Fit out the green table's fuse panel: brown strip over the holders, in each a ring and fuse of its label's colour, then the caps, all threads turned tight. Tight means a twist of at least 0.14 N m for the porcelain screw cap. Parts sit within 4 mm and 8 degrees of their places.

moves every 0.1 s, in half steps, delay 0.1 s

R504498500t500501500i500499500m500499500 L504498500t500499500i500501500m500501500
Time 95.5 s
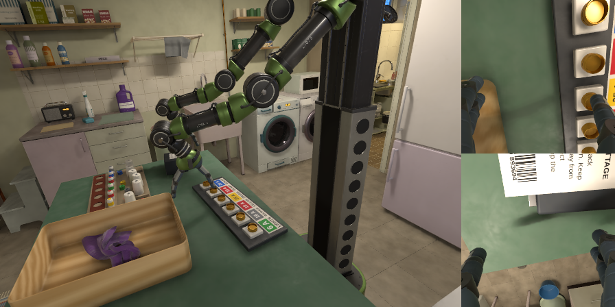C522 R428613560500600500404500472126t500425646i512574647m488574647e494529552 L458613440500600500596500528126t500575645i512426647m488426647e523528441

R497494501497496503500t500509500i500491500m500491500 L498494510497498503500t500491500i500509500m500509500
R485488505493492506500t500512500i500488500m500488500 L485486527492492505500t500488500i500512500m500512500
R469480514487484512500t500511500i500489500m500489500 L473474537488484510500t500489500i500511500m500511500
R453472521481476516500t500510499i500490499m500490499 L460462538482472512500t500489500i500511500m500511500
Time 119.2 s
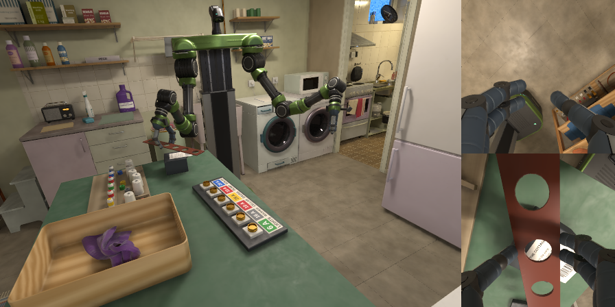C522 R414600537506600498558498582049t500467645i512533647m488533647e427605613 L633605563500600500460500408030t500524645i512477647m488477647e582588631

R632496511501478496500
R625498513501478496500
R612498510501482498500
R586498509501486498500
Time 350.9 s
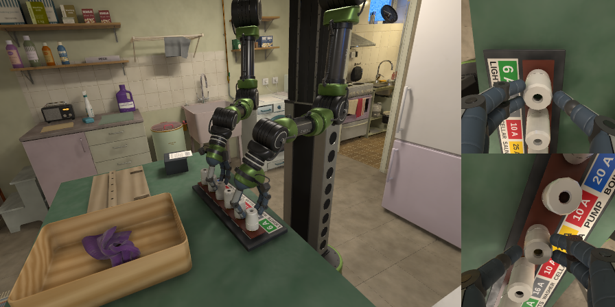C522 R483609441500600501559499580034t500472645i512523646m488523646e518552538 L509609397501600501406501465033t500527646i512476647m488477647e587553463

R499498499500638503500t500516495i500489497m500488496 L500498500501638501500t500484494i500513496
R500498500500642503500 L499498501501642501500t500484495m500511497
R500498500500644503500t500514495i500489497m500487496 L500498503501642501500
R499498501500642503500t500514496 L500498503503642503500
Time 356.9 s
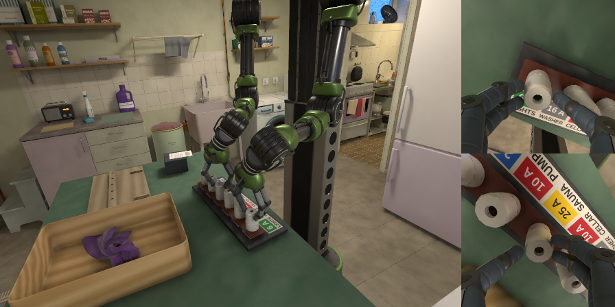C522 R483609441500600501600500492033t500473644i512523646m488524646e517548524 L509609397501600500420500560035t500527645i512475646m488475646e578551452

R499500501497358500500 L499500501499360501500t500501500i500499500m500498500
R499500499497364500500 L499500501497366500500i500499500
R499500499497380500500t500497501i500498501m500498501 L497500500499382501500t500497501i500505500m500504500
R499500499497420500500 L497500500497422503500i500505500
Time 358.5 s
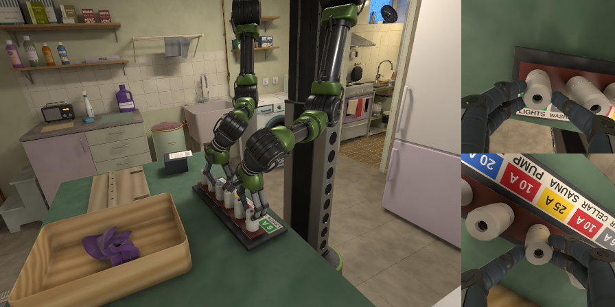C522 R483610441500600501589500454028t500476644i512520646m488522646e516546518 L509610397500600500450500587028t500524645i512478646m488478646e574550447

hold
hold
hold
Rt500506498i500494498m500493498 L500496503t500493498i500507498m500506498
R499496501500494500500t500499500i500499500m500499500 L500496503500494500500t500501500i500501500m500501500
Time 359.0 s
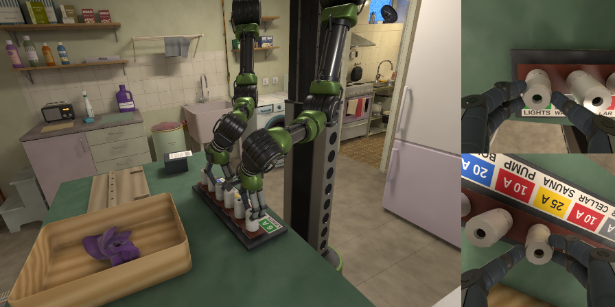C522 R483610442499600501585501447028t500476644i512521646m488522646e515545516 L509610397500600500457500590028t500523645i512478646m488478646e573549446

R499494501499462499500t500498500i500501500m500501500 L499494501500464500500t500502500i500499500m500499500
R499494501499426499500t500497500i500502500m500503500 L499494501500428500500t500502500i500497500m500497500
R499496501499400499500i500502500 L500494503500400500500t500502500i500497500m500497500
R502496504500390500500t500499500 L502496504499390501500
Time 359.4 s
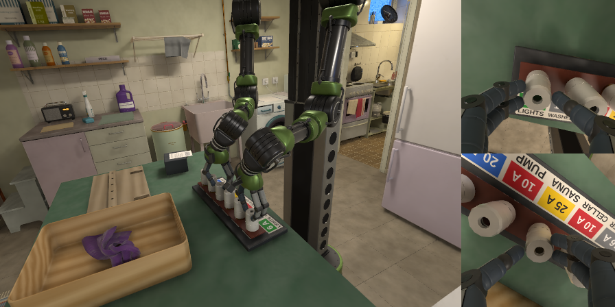C522 R483609441500600500595500469034t500474644i512524647m488525647e516546519 L508609397501600500437500577033t500526645i512476646m488476646e575550448

R502498504500386500500t500501500 L502496504499388501500
R501498501500386500500i500499499 L500498503499388501500t500501500i500498500m500499500
R500498500500386500500t500500501i500502500m500502500 L499498501499386501500m500498500
R500498500497386500500t500499501 L499500501499386501500t500501500i500498500
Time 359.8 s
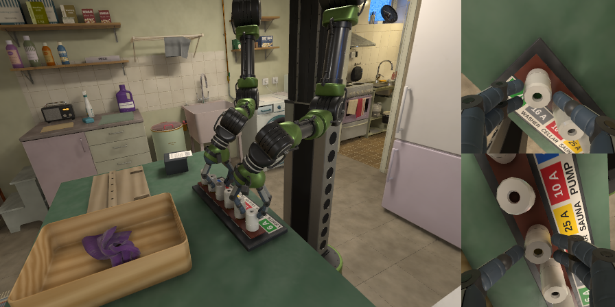C522 R483609441500600501594499534034t500474644i512524646m488526646e518550530 L508609397501600501403501523036t500527645i512474647m488474646e582552456

R499500501497386500500 L499500501499388501500
R499502501497394500500t500503500i500496500m500496500 L499500501499394501500t500497500i500504500m500504500
R499502501497424500500t500504500 L499500501499424501500i500505500
R499502501499466501500t500499500m500495500 L499502501499466501500t500496500
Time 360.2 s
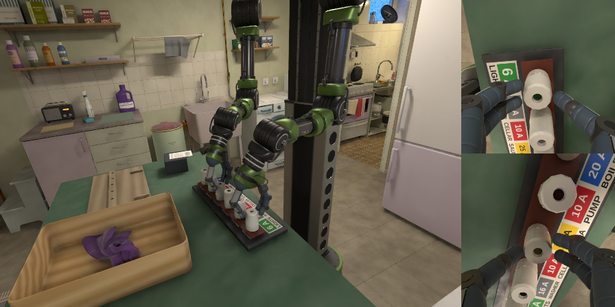C522 R483609441500600501555499583035t500474645i512525646m488526646e518552538 L508609397500600501408501460035t500527645i512474647m488474646e587553463

R500502503500528500500t500501500i500501500m500500501 L500502503500528500500t500496500i500504500m500504500
R502500504500580500500t500506498i500497499m500497499 L503502503500578500500t500498500i500502500m500502500
R503500503500616500500t500512497i500493498m500492498 L503500503500616500500t500493498i500507498m500506499
R501500501500632503500t500516495i500489497m500489496 L501500501500632500500t500486495i500511496m500509497
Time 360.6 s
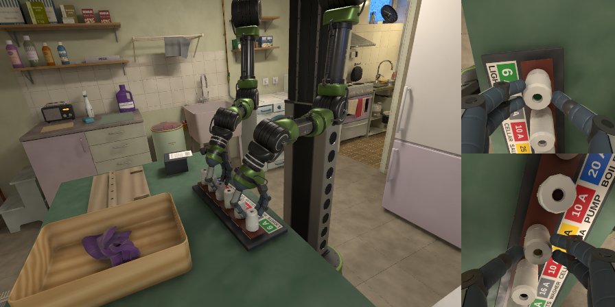C522 R483610441501600501569499573031t500474645i512522646m488523647e518552538 L508610397501600501403501475031t500525645i512477647m488477646e587553463

R501498501500640503500t500516495 L501500501501640501500t500485495i500512496m500510497
R501498501500642503500t500516495i500490497m500489497 L501498501501642501500t500484495i500512497m500511497
R499498501500644503500 L500498503503644503500
R499498501500640503500t500513496i500491498m500490498 L500498503503640503500t500487496i500510497m500509497
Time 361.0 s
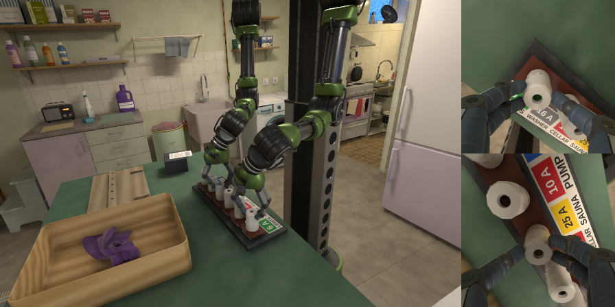C522 R483610441501600500600499502028t500476645i512521646m488522646e518549528 L509610397501600499415501552028t500523645i512478646m488479646e581552455

R499496501503606503500t500505499i500496499m500496499 L500496503504606501500t500495499i500504499m500504499
R499494501501558501500t500499500i500500499m500500499 L499496501503558500500t500501500i500499500m500499500
R499494501501486501500t500497500i500501500m500501500 L499494501501488499500t500502500i500498500m500498500
R499494501500424500500t500497500i500502500m500502500 L499494501499426499500t500503500i500497500m500497500
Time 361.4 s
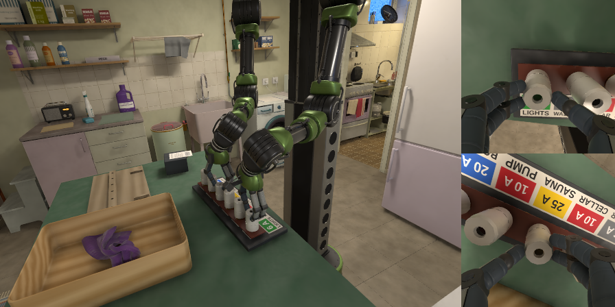C522 R483610441500600500586500449031t500475645i512522646m488524646e515545517 L509610397500600500455500589031t500525645i512477646m488478646e573549447

R500494503500382500500m500502500 L500494503499382499500
R502496504500364500500 L502496504500364500500
R502498504500360500500 L502496504499358501500
R500498503500358500500i500501500m500501500 L502498504499358501500i500499500m500498500
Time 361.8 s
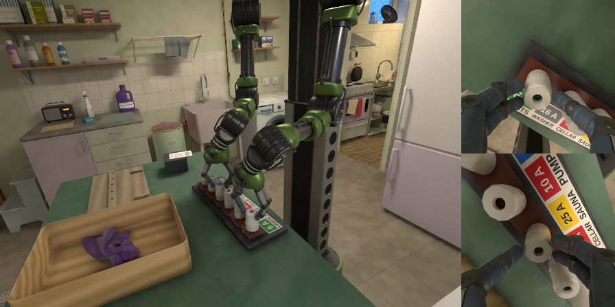C522 R483609441500600501599499511035t500473645i512524646m488526646e517549526 L509609397501600501410501544035t500527645i512474646m488475646e579551453

R499500501500362500500i500503500m500501500 L500498503499362501500t500501500i500498500
R497500500497366500500t500499500i500500501m500500501 L499500501499368501500i500501500m500500501
R497500500496396502500i500496500m500496500 L496500502497396503500t500496500i500505500m500504500
R497500500496438502500i500496500 L496502502497438503500i500505500
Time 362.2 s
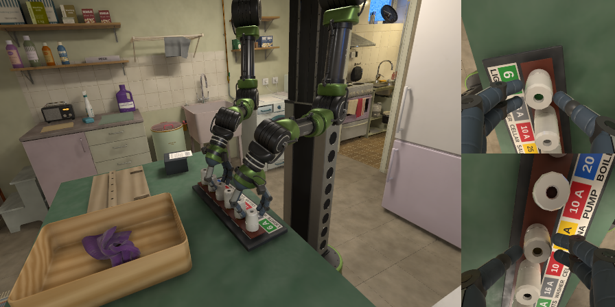C522 R483609441500600502561498579037t500472645i512526647m488526647e518551536 L509609397501600501406502467037t500528645i512474647m488474647e586553462

R499502501499500501500i500499500m500498500 L500502503499500501500i500505500m500505500
R502502504500560500500t500505499i500498499m500497499 L503502503500560500500t500501500i500501500m500501500
R503502503500604500500t500511498i500493498m500493498 L503502503500604500500t500495499i500505499m500504499
R501500501499628501500t500516495i500488496m500488496 L501500501500628500500t500488496i500509497m500508497
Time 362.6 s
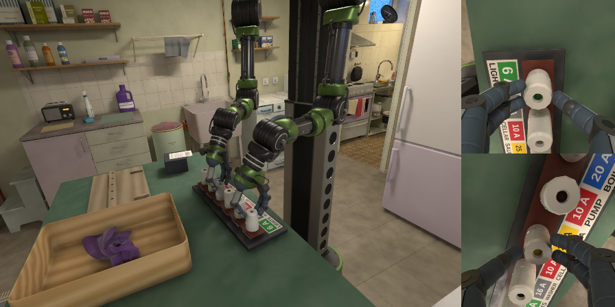C522 R483610442500600501563499577032t500473645i512522646m488523646e518552538 L509610397501600500405501469032t500526645i512477647m488478647e587553463

R500498500500638503500t500515495 L499500501501638501500t500485495i500510497m500509497
R500498503500640503500t500515495i500490497m500489497 L500498503501642501500t500484495i500511497m500510497
R500498503500642503500t500514496 L500498503503642503500
R499498501500642503500 L500498503503642503500
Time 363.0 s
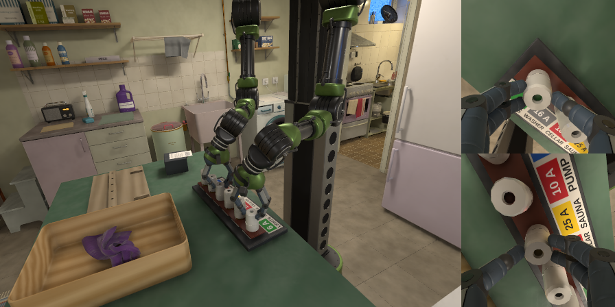C522 R483610441501600501600499510028t500476644i512520645m488522646e518550529 L509610397501600500411501546028t500524644i512478646m488479646e581552456

R497496503500622503500t500508498i500494499m500494499 L500496503501622501500t500492498i500506498m500505499
R497494503500578503500t500501500i500499500m500499500 L499496504501578501500t500499500i500501500m500501500
R497494503500516500500t500498500i500501500m500501500 L499494501501516499500t500502500i500499500m500499500
R499494501500446500500t500497500i500502500m500502500 L499494501501448499500t500503500i500498500m500498500
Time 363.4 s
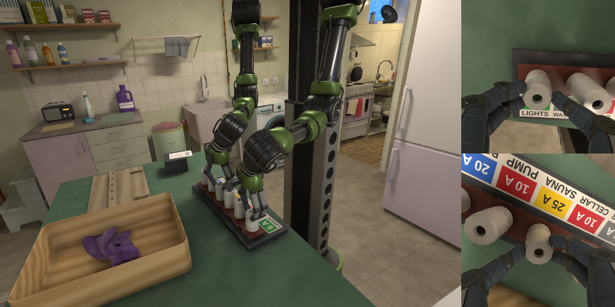C522 R483610441499600501586501449029t500476645i512522646m488523646e516546517 L509610397500600500455500589030t500525645i512477647m488478646e574549447

R500494503500396497500i500501499m500501499 L499494501500396497500i500498500m500498500
R500496503500368500500 L500494503500368500500i500498500
R502496504500360500500t500501500 L502496504500360500500
R500498503499356501500 L502498504499360501500t500499500
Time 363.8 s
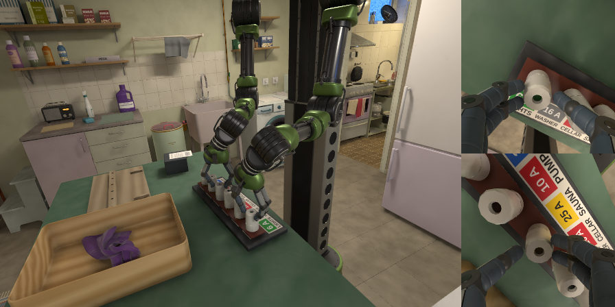C522 R483609441501600501600499502034t500473644i512524645m488524646e517548524 L508609397501600501414501551035t500527645i512475647m488475646e578551452

R501498501497358500500 L500498503497360500500t500499500i500498500m500498500
R500500500497364500500 L499500501497364500500t500501500
R499500499497380500500t500498501i500498501m500497501 L497500500497380503500t500501501i500505500m500504500
R499502499497420500500 L497500500497422503500t500498500i500504500m500503500
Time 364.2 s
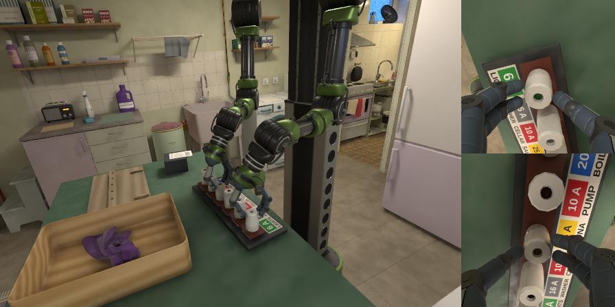C522 R483609441500600502567499574033t500473645i512523645m488524646e518551536 L509610397502600501404502473036t500527645i512473647m488474646e586553461

R500502500497472500500i500498501m500497501 L499500501497474503500t500492498i500507498m500507498
R500502503499538501500t500504499i500499500m500499500 L502502504500538500500t500486496i500510497m500510497
R502502504500588500500t500511497i500494498m500494498 L502502504500586500500t500486495i500511496m500512496
R500500503499620501500t500516495i500490497m500490497 L503500503500620500500t500486496i500512497m500511497
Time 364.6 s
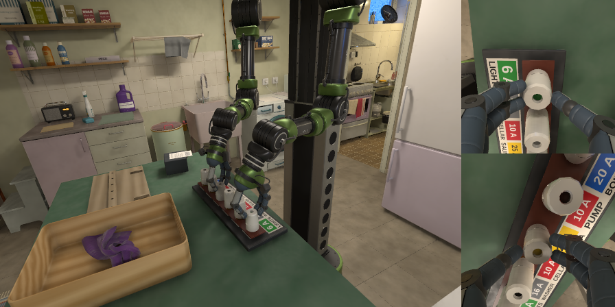C522 R483610441500600501558499581032t500473645i512522646m488523647e518552538 L508610397501600500407501463029t500524644i512478646m488478646e587553463

R500498500499634501500t500515495m500489496 L501500501501634501500i500511497
R500498500500640503500t500515495i500490497m500488496 L501500501501640501500t500486496
R500498500500642503500t500515496 L500500503503642503500
R499498501500642503500t500509498i500493499m500491498 L500500503501644501500
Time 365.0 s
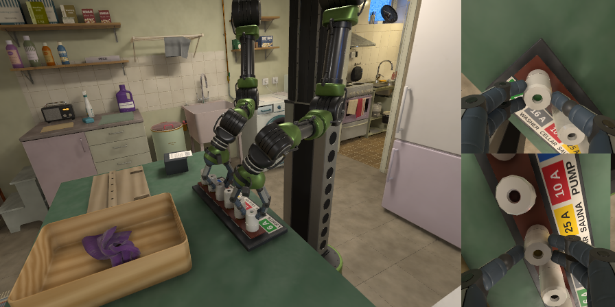C522 R483610441501600501598499518028t500475644i512520646m488522646e518550530 L509610397501600500407501538028t500524644i512478646m488479646e582552457

R499496501500636503500 L500498503503636503500
R497496503500596503500t500511497i500492498m500490497 L499498504503598500500
R497498503501552501500t500513496i500490496m500488496 L499498504503552500500
R497498503501518501500t500514496i500488496m500487496
